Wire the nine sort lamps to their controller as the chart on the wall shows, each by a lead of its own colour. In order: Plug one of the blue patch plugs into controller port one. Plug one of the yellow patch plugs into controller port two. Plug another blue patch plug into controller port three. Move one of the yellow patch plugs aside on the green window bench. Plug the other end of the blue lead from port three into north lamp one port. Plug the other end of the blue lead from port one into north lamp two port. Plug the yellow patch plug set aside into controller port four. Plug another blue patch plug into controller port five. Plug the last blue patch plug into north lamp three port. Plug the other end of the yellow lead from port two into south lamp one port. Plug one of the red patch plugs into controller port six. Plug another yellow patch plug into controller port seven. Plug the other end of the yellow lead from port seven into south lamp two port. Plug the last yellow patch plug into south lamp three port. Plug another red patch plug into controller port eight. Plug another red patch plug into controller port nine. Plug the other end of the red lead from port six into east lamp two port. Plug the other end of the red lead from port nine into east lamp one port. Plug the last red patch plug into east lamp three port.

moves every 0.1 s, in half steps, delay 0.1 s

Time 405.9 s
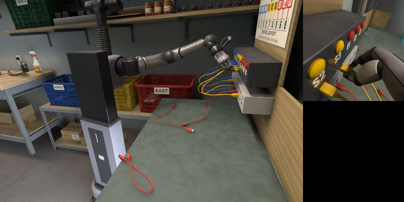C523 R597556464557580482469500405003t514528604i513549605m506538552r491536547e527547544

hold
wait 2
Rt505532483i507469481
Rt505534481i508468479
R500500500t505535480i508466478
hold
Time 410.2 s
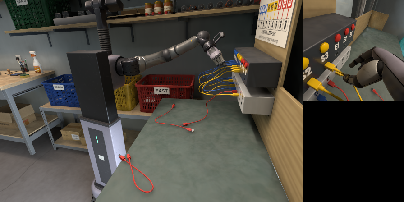C523 R584549469558580483470500404011t512523604i513556605m506537558r491534553e521544554

R366484545501506502500r500500502
R370494544501514502500e436520568
R380508545501524502500m500500502e441540558
R400532543499534503500e451564543
R427560541499542503500m500500502e457582533
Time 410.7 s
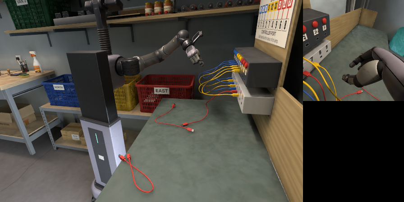C523 R558549478555580477460501408011t512523605i513556605m505537560r491534555e508550567

R452592537499544505500e463598520
R474614534497542506500m500500501e464604510
R488628530495538508500m500500501e465604500
R496634528492532510500e462600495
R499636526489524509500e457594491
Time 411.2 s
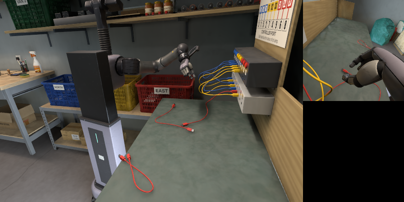C523 R552572485543581460436496424011t512523605i513556605m505537562r491534555e500571570

R498638524486516511500e452590486
R498638524481508511500e447586485
R499640522479504512500e444582480
R499632522477500512500e447574478
R499620517478496511500e452564475
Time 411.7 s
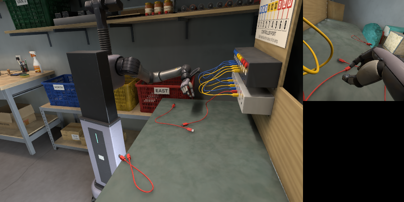C523 R552602489533577446431480430011t512523605i513556605m505537562r491534555e489589566

R498598515482494508500e463550478
R497570511488496507500e474534480
R498542508493496504500e486520488
R498520504497498502500
hold
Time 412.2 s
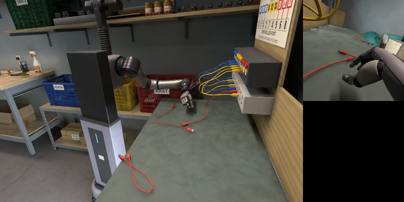C523 R551616491531573439434471431011t512523605i513556605m505537562r491534555e483597563

hold
hold
B499500500
B491500501
B477499503
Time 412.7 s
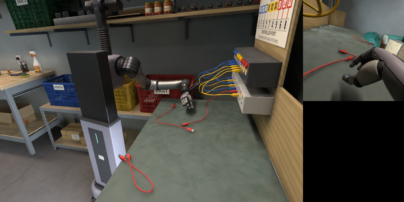C523 R551617491531573439434470431011t512523605i513556605m505537562r491534555e482597562

B462498506
B450497507
B443496508
B441496508
B446497508
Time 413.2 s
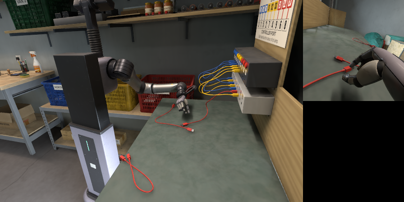C523 R540616471533573440436471429011t512523605i513556605m505537562r491534555e470597540

B456498506
B470499504
R501500506 B486499502
hold
hold
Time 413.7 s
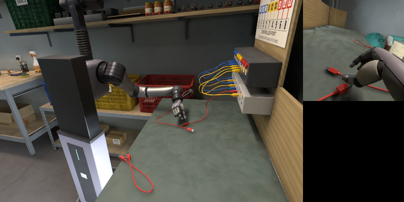C523 R535616460534573441437471428011t512523605i513556605m505537562r491534555e463597529

hold
hold
hold
hold
hold
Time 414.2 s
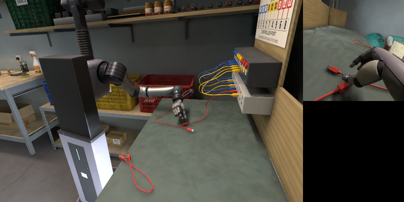C523 R535617460533573441437470428011t512523605i513556605m505537562r491534555e464597529

R499502494t501497500i500503501
R501508486
R506518471500502500500i500503500
R511528459
R512534453500504500500t500499500
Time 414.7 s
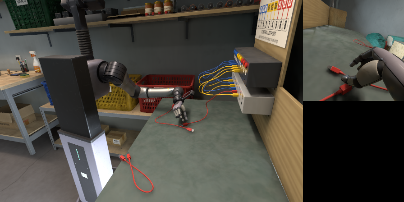C523 R536619457533573440437470429015t513520605i513559605m505537562r491534555e466598527

R512536453
R510534462
R509530472
R506522483e508514482
R504514491
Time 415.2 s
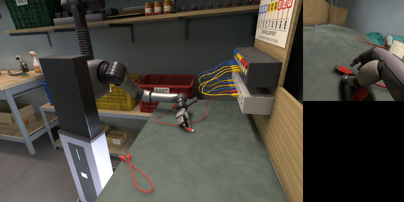C523 R538626449532573440436470429015t514520604i513559605m505537562r491534555e470601522

R500510496
Rt497498500
hold
Rt495496500
R499504498t495495501
Rt494495501
Rt496505501i500493500
R499506498t497509501i501489501
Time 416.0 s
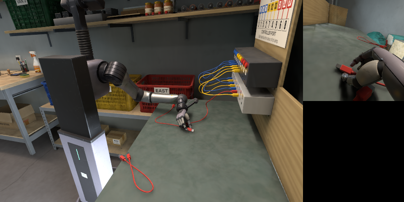C523 R539627448533573440436471429014t516522604i513559605m505537562r491534555e470602522

R499508498t497505500i500493500
Rt498507498i501492498
Rt498516494i503483493m500500498r500500498
R497500499t500525488i505474487m500500497
R498484501r500500497
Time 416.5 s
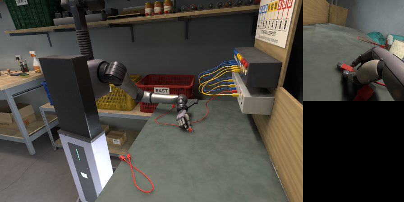C523 R539628448532573440436471429001t517530604i514551605m505537561r491534554e470602521

R498460501i504475487m500500497
R498442501t498516494i503481492r500500498
R498438501t497508498i502488496m500500497r500500498e507484512
R497452499r500500498
R497470499t499510497m500500498r500500498
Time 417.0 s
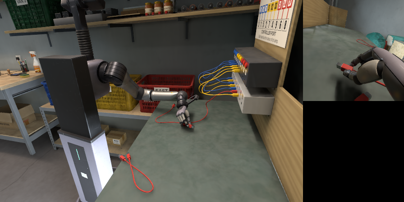C523 R539619448532573440436470429001t515530604i514551605m505537557r491534551e471599524

Rt501511496i501489496m500500498r500501498
R498496501
Rm500500498r500501498
hold
hold
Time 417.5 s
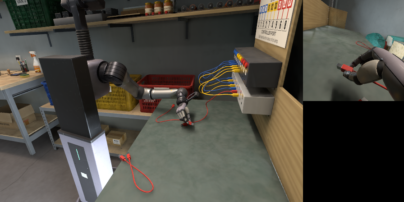C523 R539617448532573440436470429002t514529604i513550605m505537554r491535548e471599524

hold
R498488504501500497500t501511496m500500499r500501499
R495472512503502494500
R493448523508502486500
R490424534514504480500e495464535
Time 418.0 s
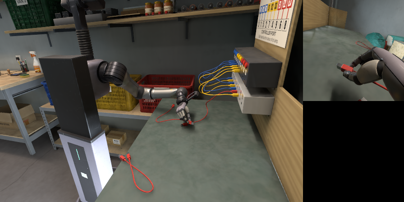C523 R539614449533573441435472429002t515529604i513550605m505537553r491536547e471597526

R487400545520504472500e494450545
R484384551525504464500e492440549
R483376557527504459500e491430552
R483374557528504458500t501514495i502487495e490424550
R483374557530502457500t502517494i503484494e490422546
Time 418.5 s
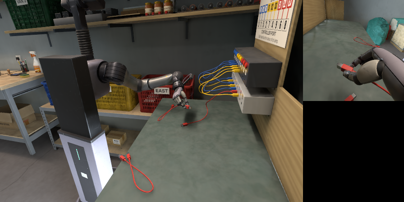C523 R537593460549572451430500429002t515530604i513550605m505537553r491536547e469584536

R483372557530502457500t502519492i503482492e489418541
R484372556530500457500t502521491i504479491e488420535
R485372553528500458500t502523489i505477489e490420529
R490372550528498458500t501524489i505475488e491418524
R494370548528498460500t500521491i504478490r500501500e495418519
